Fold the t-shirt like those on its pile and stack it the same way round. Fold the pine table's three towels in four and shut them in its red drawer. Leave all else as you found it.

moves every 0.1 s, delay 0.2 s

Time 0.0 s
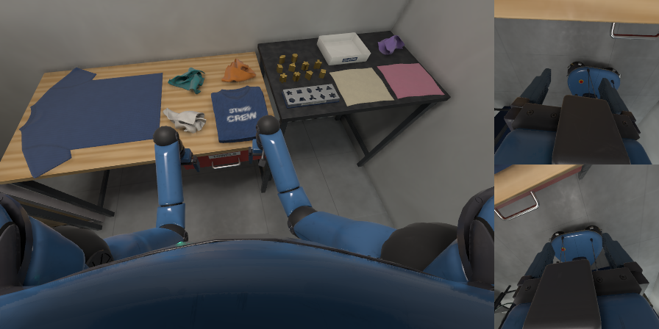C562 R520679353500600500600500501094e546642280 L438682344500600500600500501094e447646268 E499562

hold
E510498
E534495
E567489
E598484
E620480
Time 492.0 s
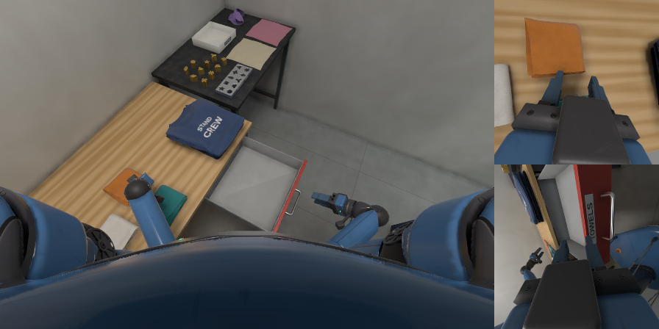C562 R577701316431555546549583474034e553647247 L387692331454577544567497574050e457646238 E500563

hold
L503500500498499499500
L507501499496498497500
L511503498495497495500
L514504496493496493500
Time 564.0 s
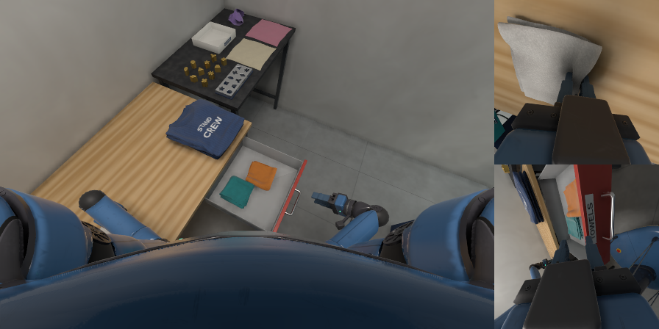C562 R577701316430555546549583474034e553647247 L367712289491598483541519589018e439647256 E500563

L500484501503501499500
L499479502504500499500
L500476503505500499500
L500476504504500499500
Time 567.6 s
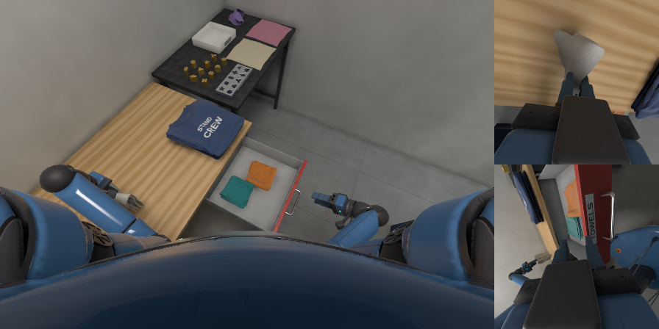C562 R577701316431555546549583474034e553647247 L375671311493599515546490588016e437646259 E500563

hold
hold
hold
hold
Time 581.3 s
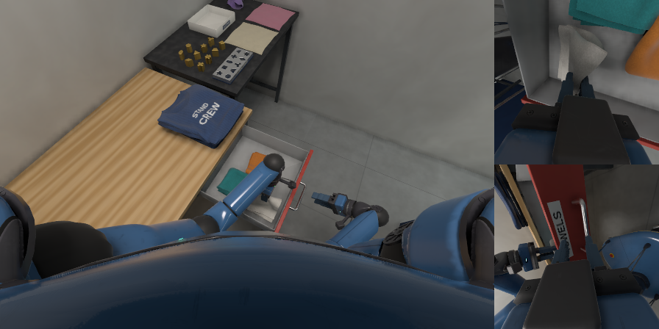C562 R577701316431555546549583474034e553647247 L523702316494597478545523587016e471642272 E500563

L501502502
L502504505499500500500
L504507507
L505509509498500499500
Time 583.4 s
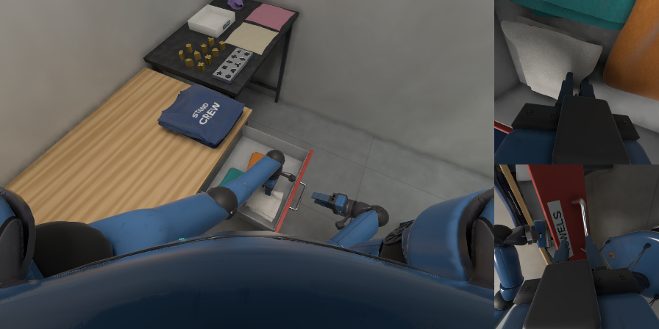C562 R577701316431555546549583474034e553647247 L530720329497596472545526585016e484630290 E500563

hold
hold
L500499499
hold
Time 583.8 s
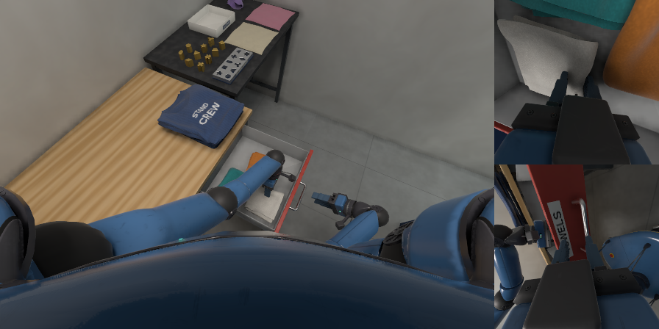C562 R577701316431555546549583474034e553647247 L530721328497596472545526585034e484630290 E500563

hold
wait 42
L500500500500500500508
L500499500
L500497500
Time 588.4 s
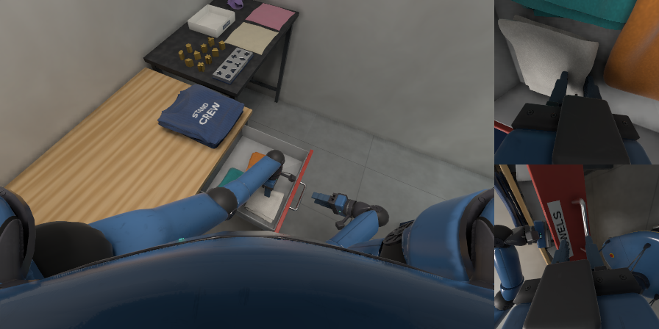C562 R577701316431555546549583474034e553647247 L530720328497596472545526585034e484630290 E500563

L500496500
L499496500
L499493500
L499490500501500499500
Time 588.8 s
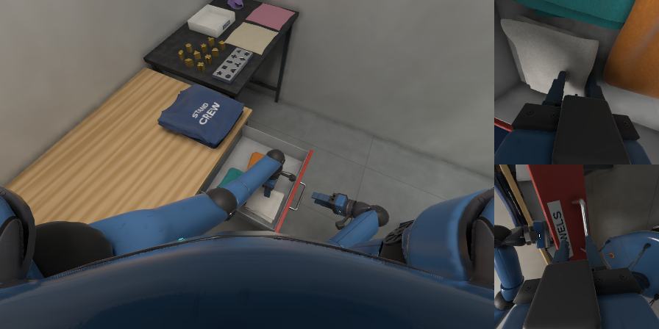C562 R577701316431555546549583474034e553647247 L530719328497596472545526585042e483631289 E500563

L499485502502500499500
L499481504503500499500
L499480506505500499500
L498480509507500499500
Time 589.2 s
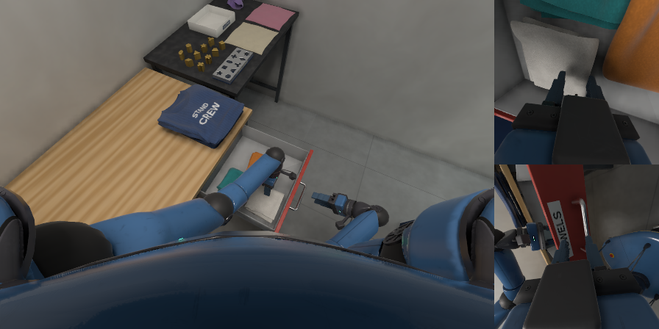C562 R577701316431555546549583474034e553647247 L529712329499597475545523586042e480634285 E500563

L497480511509500498500
L496481511510500498500
L496485511510500498500
L498488510508500498500
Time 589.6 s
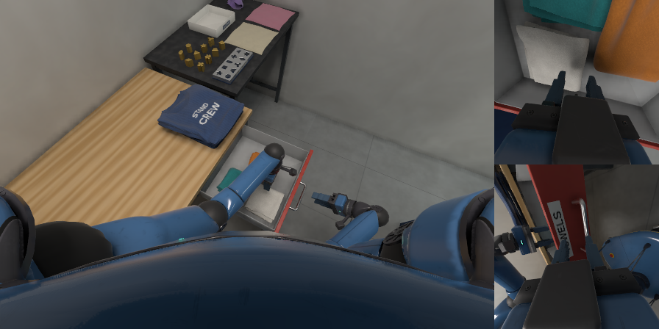C562 R577701316431555546549583474034e553647247 L528704334502599488546510588042e475638280 E500563

L498492507506500499500
L499495505504500500500
L500498502
L500499500
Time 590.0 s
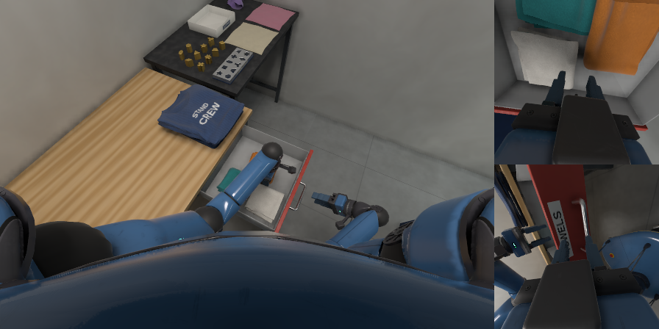C562 R577701316431555546549583474034e553647247 L527700337503600498546500589042e473640278 E500563

hold
hold
L499500504501500499497
L498500509502500499493
L497501514503500499500
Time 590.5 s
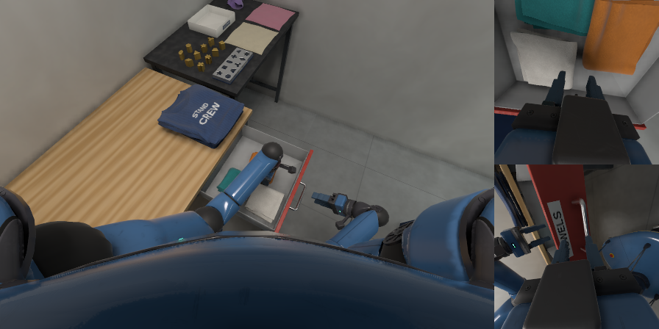C562 R577701316431555546549583474034e553647247 L527699338503600499546500589042e473640278 E500563

L497503518504500499487
L497504520506500499500
L496505522507500498494
L496507522506500498500
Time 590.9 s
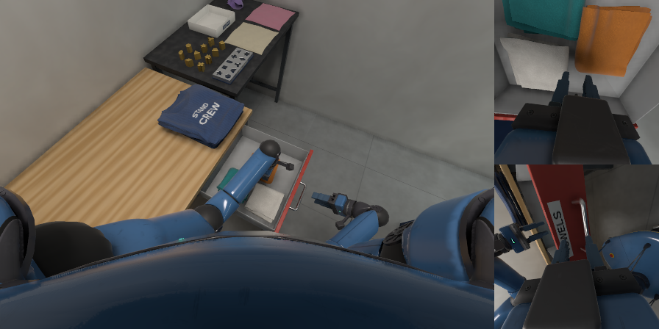C562 R577701316431555546549583474034e553647247 L526701346505600505546493589029e473639280 E500563

L496508520506499498494
L496509518506499498500
L497510517506500498494
L498511515506500498500
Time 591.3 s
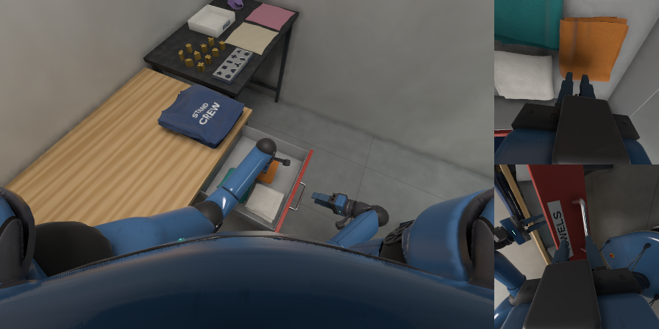C562 R577701316431555546549583474034e553647247 L524704354508599513545485588017e473638282 E500563

L497513513506500498497
L497515512505500498500
L498517511504500498495
L499517509504500498500
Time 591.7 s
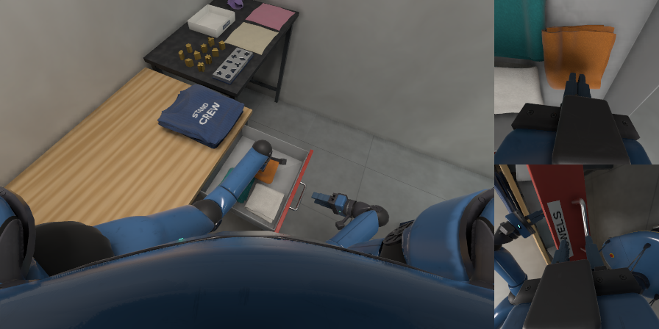C562 R577701316431555546549583474034e553647247 L523710360511597522544476586005e472638283 E500563

L499515507504500498500
L499512504
L499509502502500499500
hold
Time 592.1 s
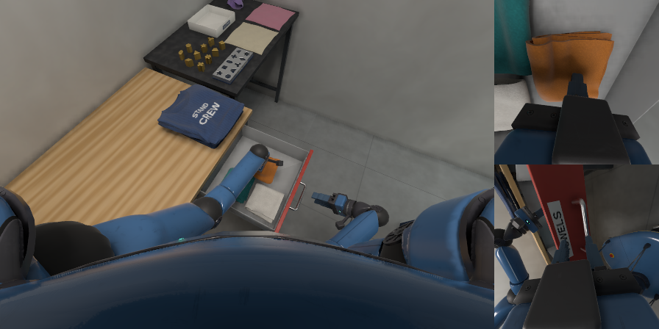C562 R577701316431555546549583474034e553647247 L523717364514595527543470585000e473637285 E500563

hold
hold
L500500500
hold
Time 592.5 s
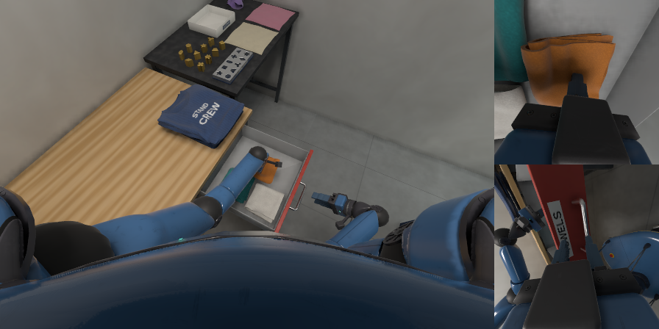C562 R577701316431555546549583474034e553647247 L522719364514595528543469585000e472637285 E500563

L500501501
L500502501
L500502501
L500502500
L501502500
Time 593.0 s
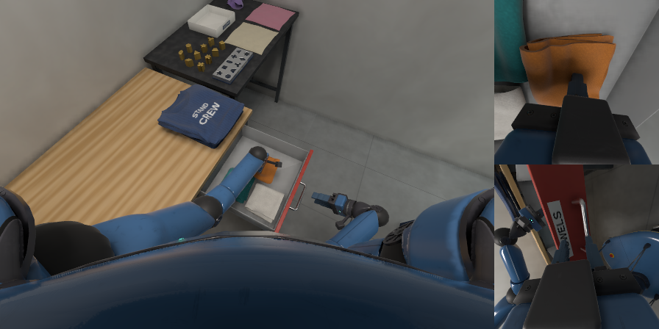C562 R577701316431555546549583474034e553647247 L522719365514595528543469585000e473637286 E500563

L501502501
L501502502
L501503503
L502503505
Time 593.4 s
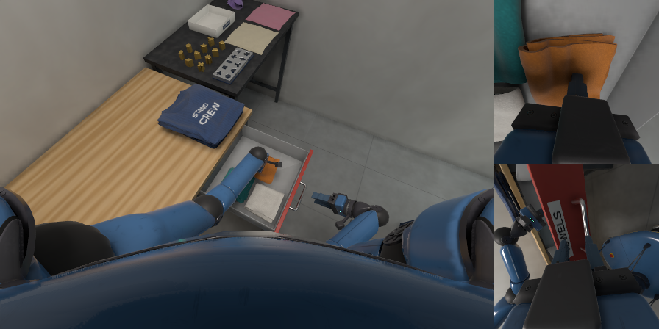C562 R577701316431555546549583474034e553647247 L523720365514595528543469585000e473636287 E500563

L502503506
L503503505
L502502504
L502501504
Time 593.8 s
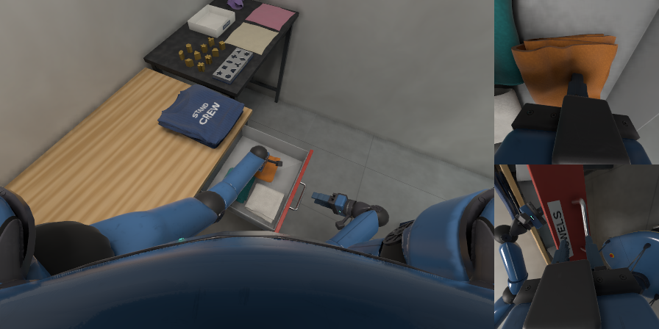C562 R577701316431555546549583474034e553647247 L524721368514595528543469585000e475634290 E500563

L501501504
hold
L500502500
hold
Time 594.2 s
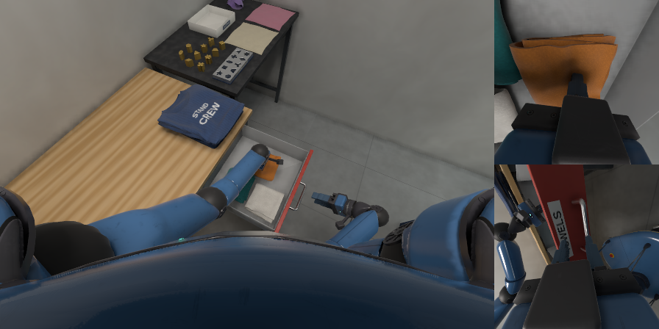C562 R577701316431555546549583474034e553647247 L525721369514595528543468585000e476633291 E500563

hold
hold
L500502501
L501502502
L502501504
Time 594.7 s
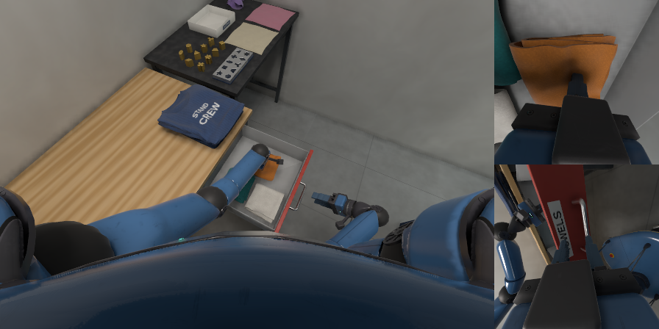C562 R577701316431555546549583474034e553647247 L525721369514595528543469585000e477633292 E500563

L502501505
L502501505
L502502504
L502501504
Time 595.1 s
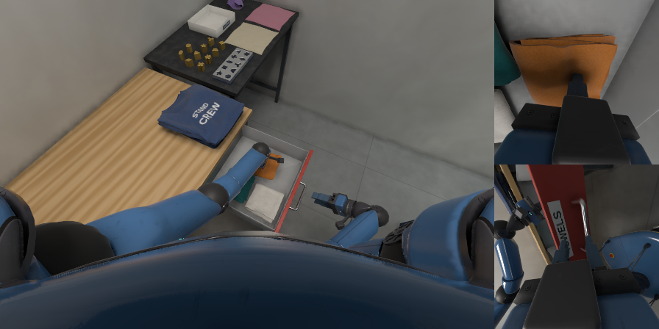C562 R577701316431555546549583474034e553647247 L526721371514595528543469585000e478631294 E500563

L501501503
hold
L500501501
hold
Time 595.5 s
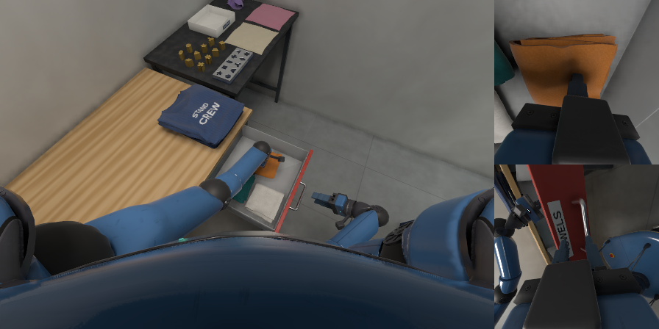C562 R577701316431555546549583474034e553647247 L526721372514595528543469585000e479629296 E500563

hold
L500497500
L499492499
L499487498
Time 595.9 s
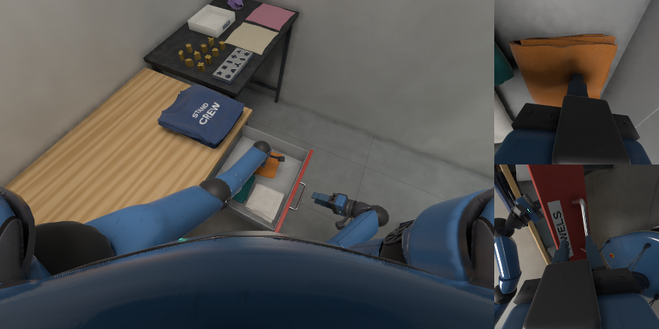C562 R577701316431555546549583474034e553647247 L526720372514595528543469585000e479629296 E500563

L499483497499500500514
L498479496499500500507
L497477495498500501511
L496476494498500501500
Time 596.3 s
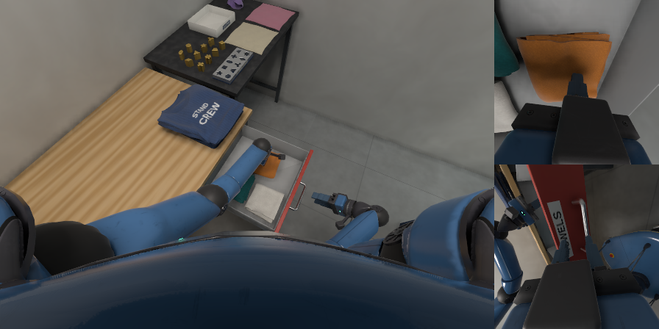C562 R577701316431555546549583474034e553647247 L526712371514595527543469585006e476633291 E500563

L496476493498500501504
L494477491498500501500
L494477490498500501508
L494481490498500501500
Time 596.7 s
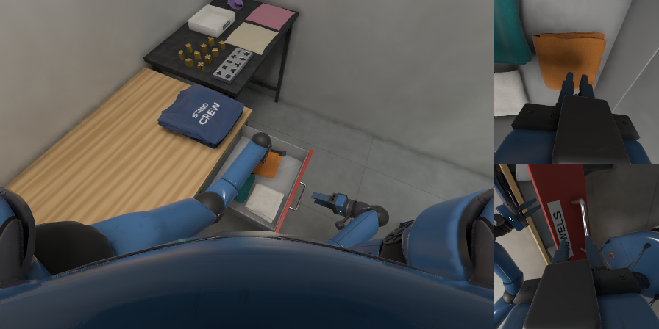C562 R577701316431555546549583474034e553647247 L524702368513596524544472586018e473636287 E500563

L495484491498500501500
L495488493498500501500
L496491495
hold
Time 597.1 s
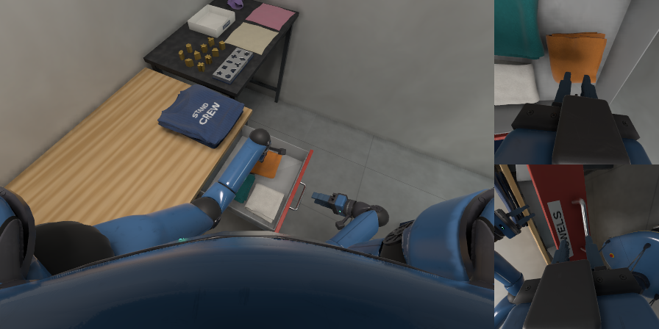C562 R577701316431555546549583474034e553647247 L521694364512597522544475586023e471638284 E500563

L500499499500500501503
hold
hold
hold
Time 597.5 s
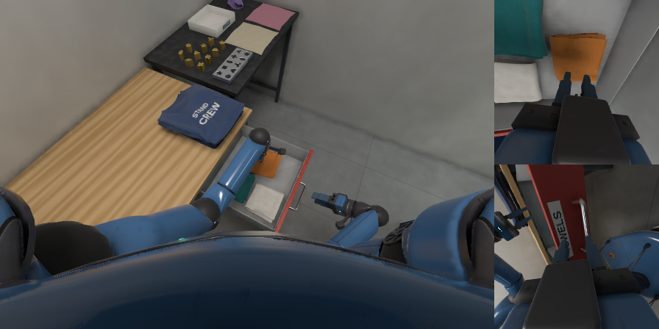C562 R577701316431555546549583474034e553647247 L521693363511597522544476586023e471638283 E500563

hold
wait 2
L496495495
R499501500 L491490489501500499506
R499503500 L485485482503500499500
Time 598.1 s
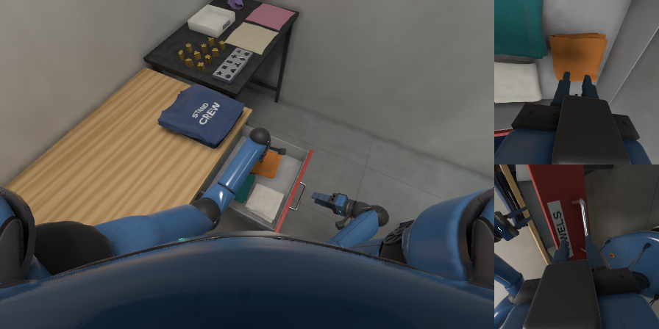C562 R577701316431555546549583474034e553647247 L521693363511597522544476586026e470639283 E500563

R499503500 L480480478503500499513
R499503500 L475477475504500499500
R498505500 L470476473504499499507
R498505501500499499500 L467477474504499499500
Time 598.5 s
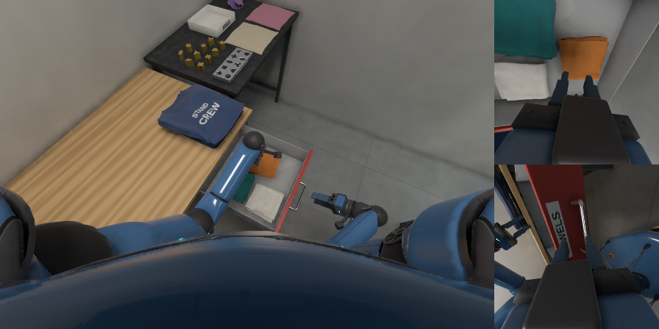C562 R577702316431555546549583474034e553647247 L513685355513596526544471585039e463644271 E500563

R499505501 L466479476505500499505
R499505501 L466482478504500500500
R498505500 L464485480504500502500
R498505500 L461488482504501505500
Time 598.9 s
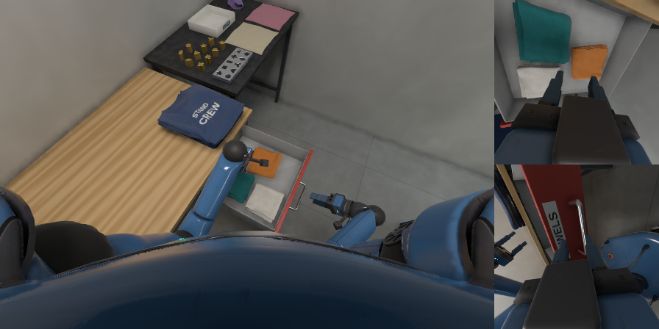C562 R576705317431556546550583475034e554648247 L497674342514593533543464583050e453647257 E500563

R499505501 L457489485503502508505
R499505501 L454489488503502509500
R498505501 L452490491504502509500
R498505501 L449492493504502509500
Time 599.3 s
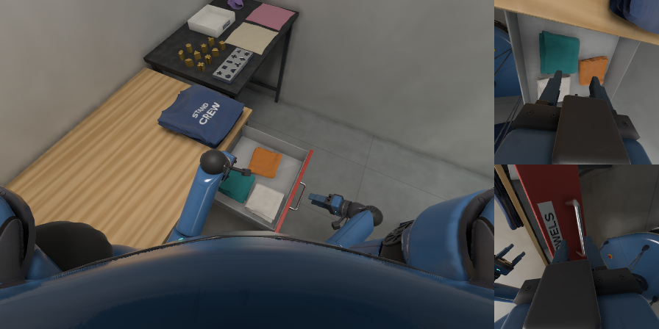C562 R575707317430556546550583474034e554648247 L478669336506592539548463579055e447647245 E500563

R498505501 L448492494503502509504
R498505501 L448493495503501510500
R498504501 L448495496504501510500
R498503501 L449497497502502510500
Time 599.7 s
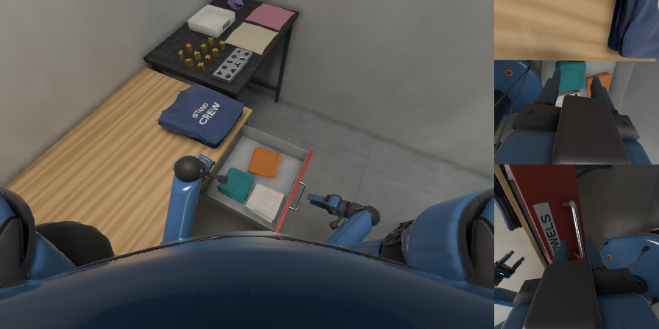C562 R575709317430556546550583474034e555648248 L458665333498590543555465576059e447647236 E500563

R498503501 L450498497501501510500
R497503501 L450499496499500510500
R497502501 L449499497498501510500
R498502501 L449499499498501510500
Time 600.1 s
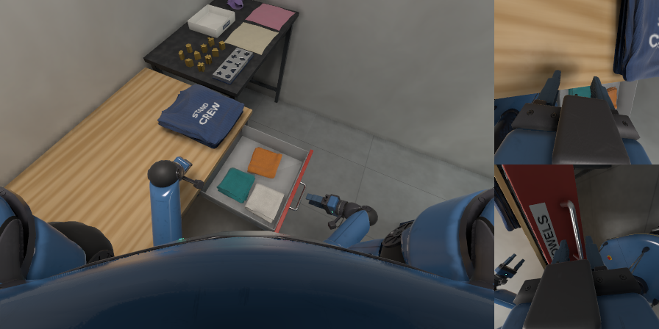C562 R574711318431556546550583474034e555648248 L436664331486588546561471574059e451646232 E500563

R498502501 L449500499499500511500
R498502501 L449500500499500511500
R497502501 L449499501498500510500
L453499501498500509500
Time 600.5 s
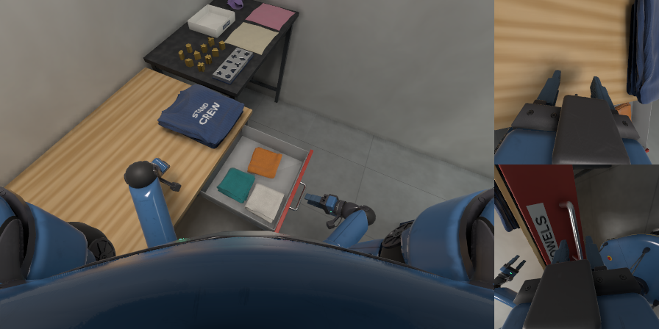C562 R572712318431556546550583474034e555648247 L411664330472585544566484574059e454647237 E500563

R498500501 L460499502499501508500
R498500501 L470500502499500507500
L479500502499500505500
L489499501
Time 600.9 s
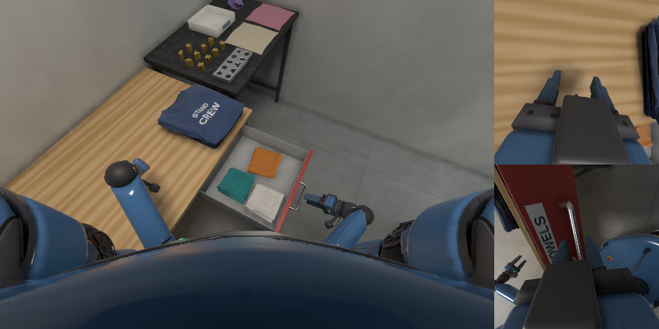C562 R572712319431556545550583474034e554647247 L395663331464583543568492573059e453647243 E500563

L496499500
hold
hold
R499501501
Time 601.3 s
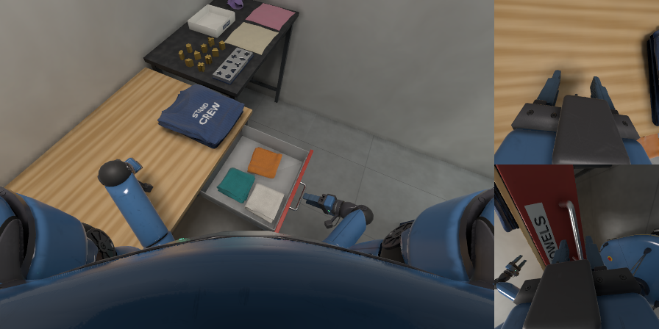C562 R571712319431556546550583474034e554648247 L391663331461582542568495573059e452647245 E500563

R497503503500500501500
R494504504
R492506504
R491507505
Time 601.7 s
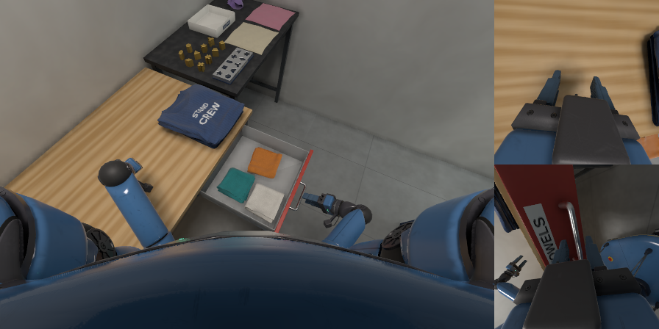C562 R570713320430555546549583474034e555648247 L391663331461582542568495573059e452647245 E500563

R491507506
R491507506
R492506505
R494504504
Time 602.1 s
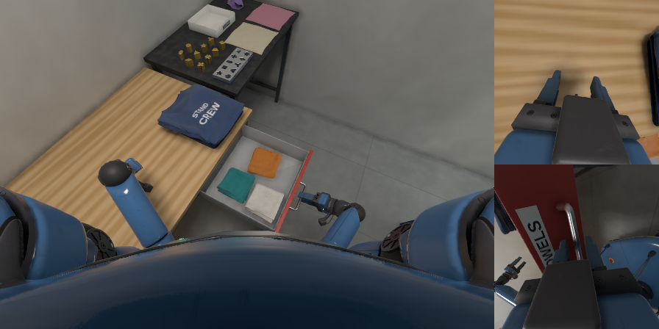C562 R566717323430555545549583474034e555648247 L391663331461582542568495573059e452647245 E500563

R497503502
R498501501
R499500500
hold
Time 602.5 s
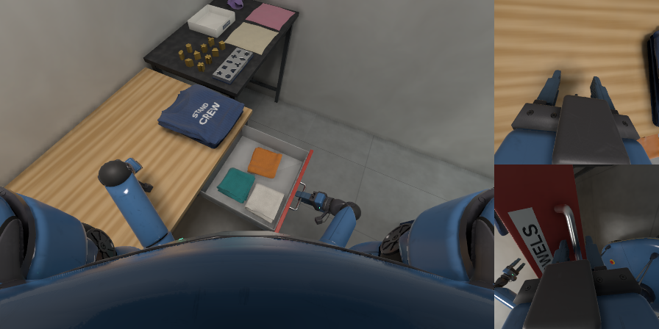C562 R564718324430555546549583474034e555648248 L391663331461582542568495573059e452647245 E500563

hold
R500500500500500501466
hold
hold
hold
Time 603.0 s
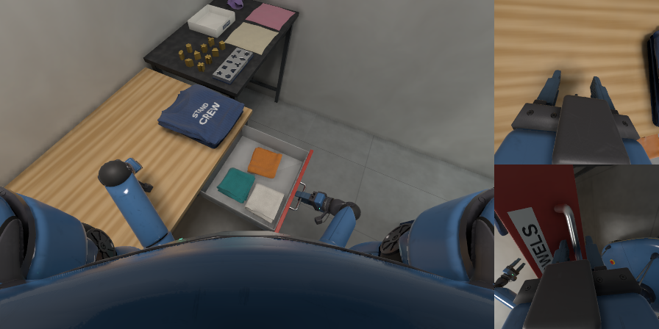C562 R564718324430555546548584474034e556648248 L391663331461582542568495573059e452647245 E500563

hold
hold
hold
hold
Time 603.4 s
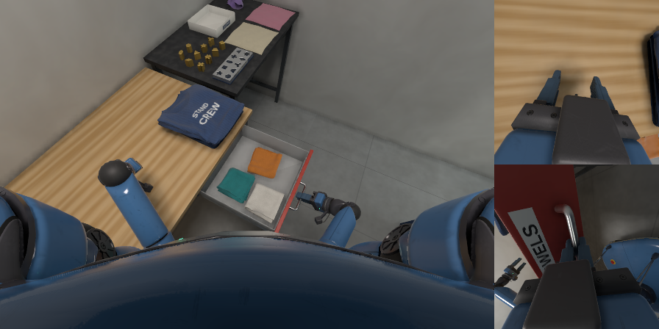C562 R564718324430554546548584475012e556648248 L391663331461582542568495573059e452647245 E500563

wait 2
R499500500
R496500502
R492500504
R488500506
R485500508
R483500509
